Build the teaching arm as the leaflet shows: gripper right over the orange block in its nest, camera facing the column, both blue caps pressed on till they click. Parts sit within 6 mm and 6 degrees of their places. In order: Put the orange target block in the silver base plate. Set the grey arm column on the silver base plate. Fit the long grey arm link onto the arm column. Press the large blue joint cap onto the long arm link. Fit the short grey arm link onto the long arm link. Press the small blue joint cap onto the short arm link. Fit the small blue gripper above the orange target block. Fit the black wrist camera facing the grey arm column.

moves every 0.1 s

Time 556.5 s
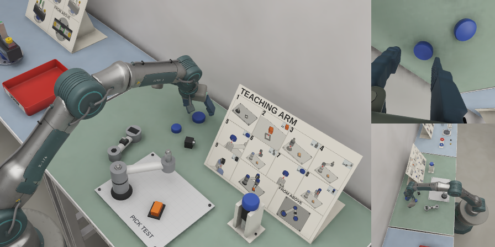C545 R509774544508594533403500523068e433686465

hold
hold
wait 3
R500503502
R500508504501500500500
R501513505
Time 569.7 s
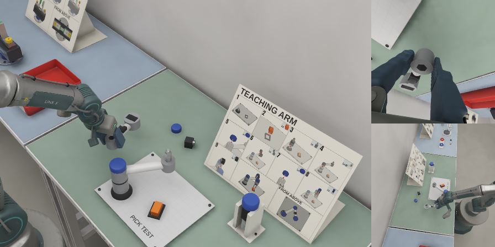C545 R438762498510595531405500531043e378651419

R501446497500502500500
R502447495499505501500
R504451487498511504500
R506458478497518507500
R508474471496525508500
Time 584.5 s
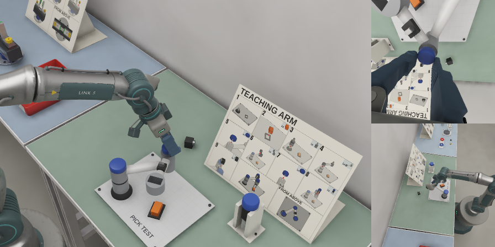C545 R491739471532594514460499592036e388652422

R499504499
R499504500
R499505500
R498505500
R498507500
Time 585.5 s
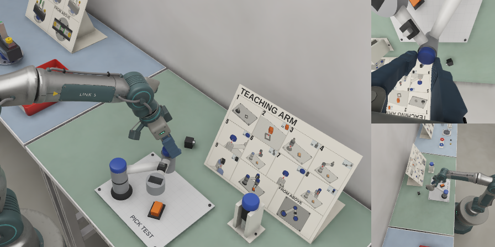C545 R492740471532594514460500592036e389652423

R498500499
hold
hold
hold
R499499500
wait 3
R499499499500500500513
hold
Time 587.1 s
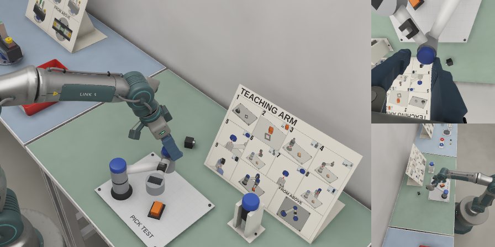C545 R491740471532594514460500592049e389652422

R504482496500499501500
R514478488500497500500
R526485478500495500500
R534495470500494500517
R539502467500493500500
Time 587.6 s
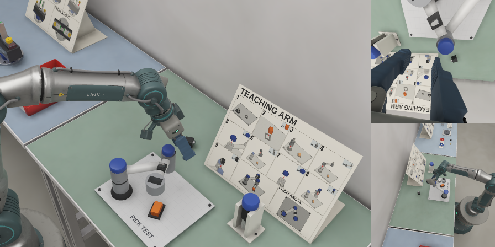C545 R502733462530594516454499589049e394653422

R539503467500493500500
R539504467500493499500
R539504467500493499500
R538504467500493499500
R538504468500493499500
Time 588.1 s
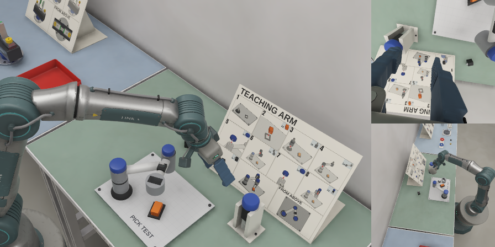C545 R524735444527594521442499581066e413658420

R536504470500494499500
R533506474499494499500
R527509481499495499500
R520511488500497499500
R511510495
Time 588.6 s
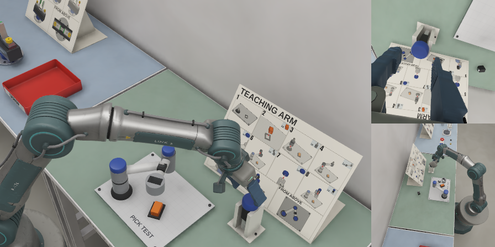C545 R540740432525594523434499575066e430667416

R504507500
hold
hold
hold
R499499500
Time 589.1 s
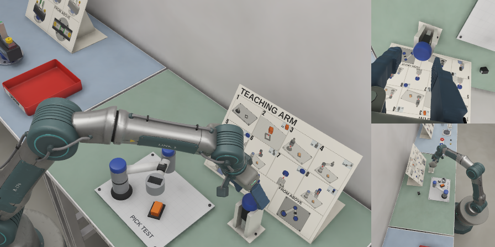C545 R542742431525594524433499575066e431668416

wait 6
R497498500
hold
hold
hold
hold
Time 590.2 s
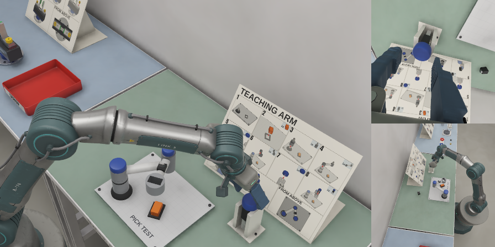C545 R542743431525594524433499575066e431668416

hold
hold
R501504501500500499500
R504509502
R506514503
R507515503499500499500
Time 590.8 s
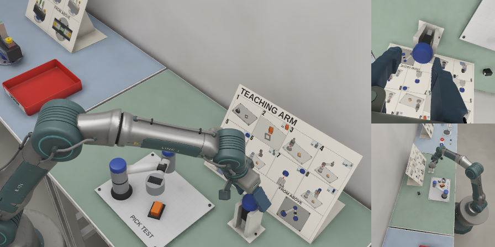C545 R544748432526594523433500575066e433669416

R506512502
R503507500
R501502499
hold
hold
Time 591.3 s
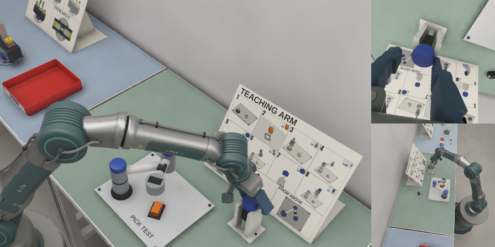C545 R546751432527594523433501575066e435671416

R498498500500500500460
R498498500500500500460
R499498500500500500460
R499499500500500499460
R499499500500500499490
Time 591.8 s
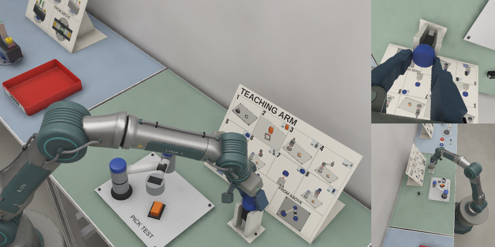C545 R546751432527593523433501575047e435671416

R498499500500500500490
R499499500500500500490
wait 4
R498491500
R498481500
R499467500
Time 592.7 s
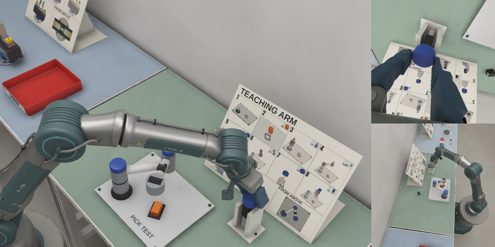C545 R546746432527594523433501575047e435670416

R499456500
R498449500
R494448501500502500500
R480455504500510502500
R464465507499517503500
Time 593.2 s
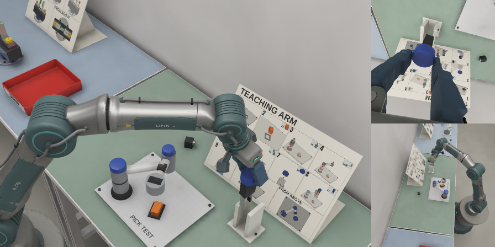C545 R541721433528594520442500581047e430667417

R453474509499522503500
R449481508499524503500
R448484508499525503500
R448485508499526502500
R448485509499526501500
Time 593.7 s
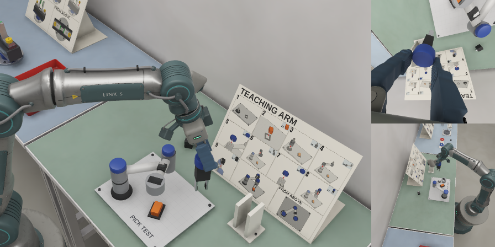C545 R513712438530595505485500599047e403655420

R449485509499525500500
R451486508499524500500
R454489507500522499500
R461495506500519499500
R471501505500514499500
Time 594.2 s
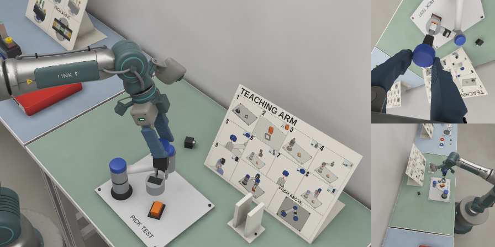C545 R490707443532594491526500596047e381651418

R484506503500508500500
R493508501
hold
hold
hold
hold
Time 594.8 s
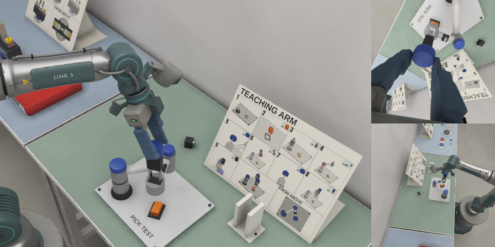C545 R487710443531594490530500595047e378651417

hold
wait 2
R498507499500501500500
R497516498501501500500
R498522499
R498524499
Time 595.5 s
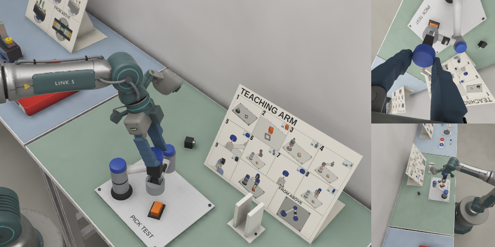C545 R487718443531595491531499595047e378651417

R498520500
R498512500
R498504500
hold
hold
R499499500
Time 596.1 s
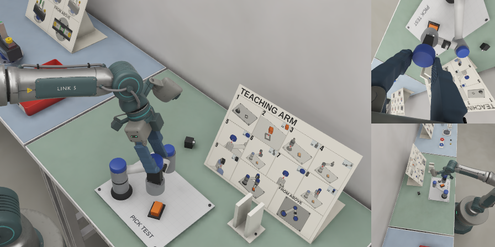C545 R486723443531595491531499595047e378651417

R499501500
R499503499500501501500
R498504499
R498504500500500500500
R498504500
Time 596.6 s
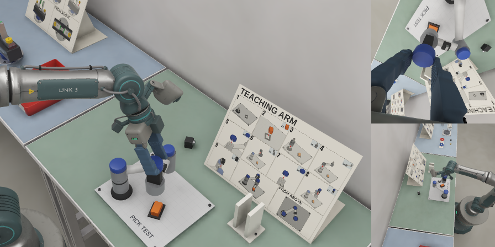C545 R486725443530595491532499595047e379651417

R499504500
R499504500
R498504500
R498504500
R498504500
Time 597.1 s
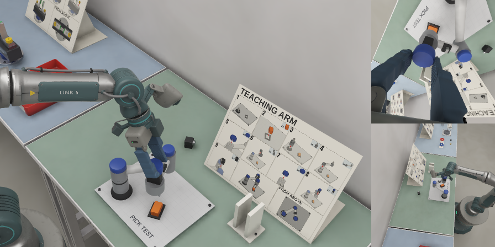C545 R486728443531595491532499595047e379651417

R499505500
R499504499
R499504499
R498504500
R498504500
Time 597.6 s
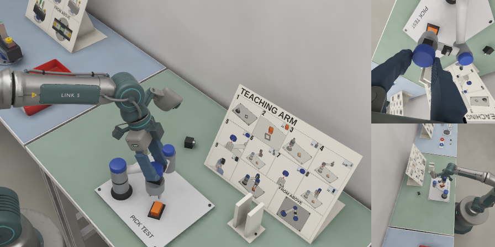C545 R486732443531595491532499595047e379651417

R498504500
R499505500
R499505500
R498504500
R498503499
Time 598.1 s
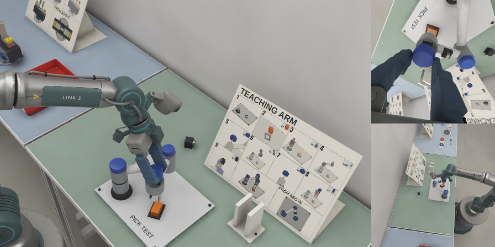C545 R486735443530595491532499595047e380651418

R498504499
R499504500
R499504500
R499504500
R498504500
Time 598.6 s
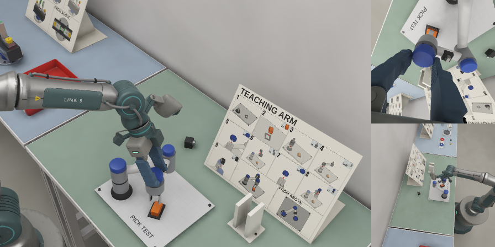C545 R486738443530595491532499595047e381651418

R498504500
R498505500
hold
R499500499
hold
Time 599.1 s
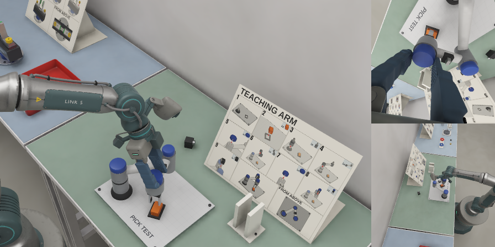C545 R486740443531595491532499595047e381651418

hold
R499499500
hold
hold
R499500500
hold
hold
R499500500500500500513
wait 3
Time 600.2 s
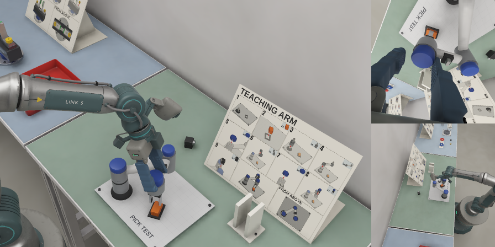C545 R486740443530595491532499595060e381651418

hold
hold
R500493501
R501486504500499500500
R501478510500494501500
R503475518500487502500
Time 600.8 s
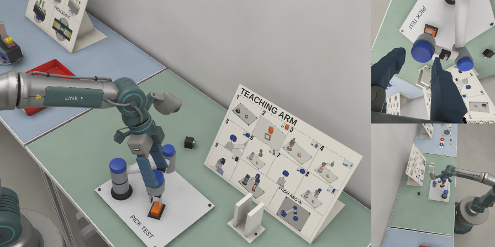C545 R487735446530595492528499596060e381651418

R505483528500478504500
R507494536500472505494
R509500540500469505500
R509502541501469503500
R508503541502469502500
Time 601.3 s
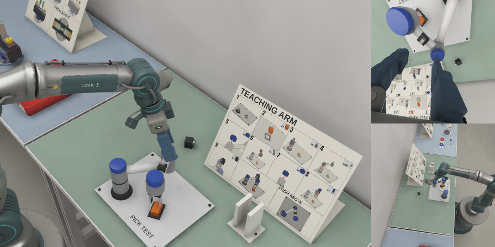C545 R491731465524597505477501597054e391652423

R507502541502469502500
R507502540503469501500
R508502540504468499500
R508502540504469498500
R508503541504469498500
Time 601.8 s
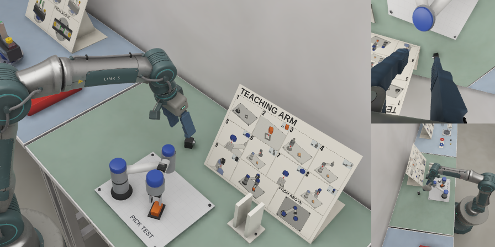C545 R496733487516597520426498568054e403656430

R508511540505470497500
R508521537505473496500
R506534530504480497500
R504545521503488498500
R502550512502495499500
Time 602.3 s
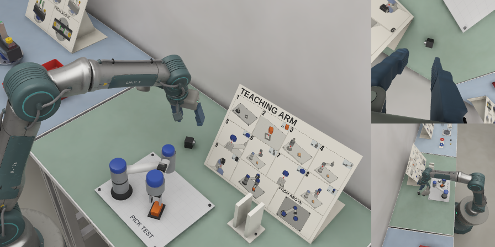C545 R500745504509595531405499531054e415662439

R500548507501498499500
R500540504
R500531502
R499520501
R499512501
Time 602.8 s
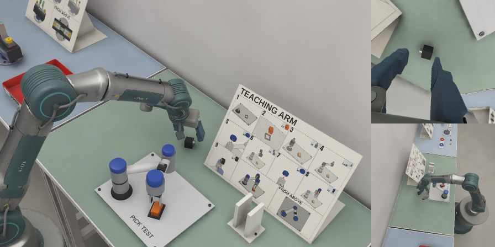C545 R501769508509594532404499528054e422667443

R499505500
hold
hold
hold
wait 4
R500505502
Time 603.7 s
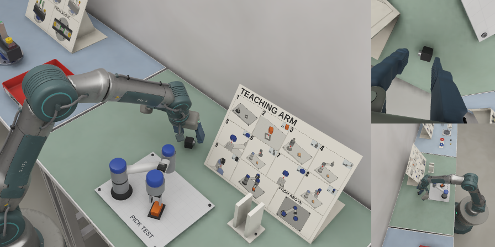C545 R501770508509594532404499528054e422667444

R501511504
R502517506500501499500
R503518507
R503514505500500499500
R503508502
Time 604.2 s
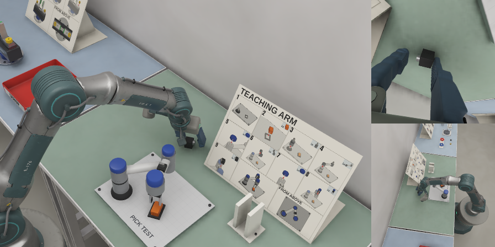C545 R503779511510594532404500529054e426671447

R501502500
hold
hold
R499499500500500500460
R499499500500500500460
R499499500500500500460
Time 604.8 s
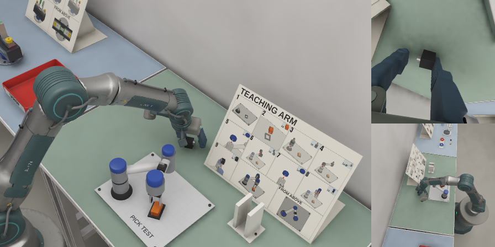C545 R504780511510594532404501529048e427671447

hold
R499499499500500500463
hold
hold
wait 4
R498490500
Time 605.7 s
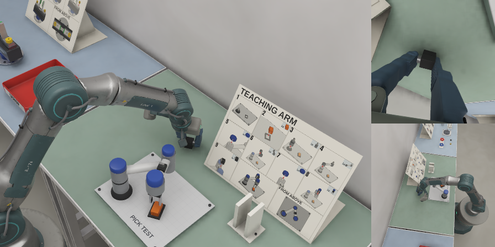C545 R503780511510594532404500529034e427671447

R497481498500503501500
R489473493498511504500
R481470488497520507500
R475472485496526509500
R473478484495529510500
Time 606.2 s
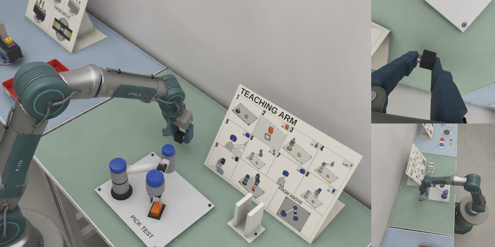C545 R495766506509596525419492558034e418665443

R473482483495530510500
R472482483495531509500
R472482482495531509500
R472481482494531508500
R472482482494531507500
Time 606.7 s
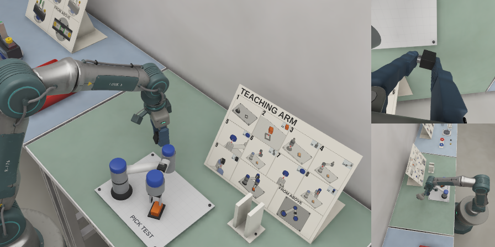C545 R480756497504599513468489594034e407658438

R472481483494531506500
R475481482493531506500
R480481481493531505500
R486482480493531504500
R491482479493532503500
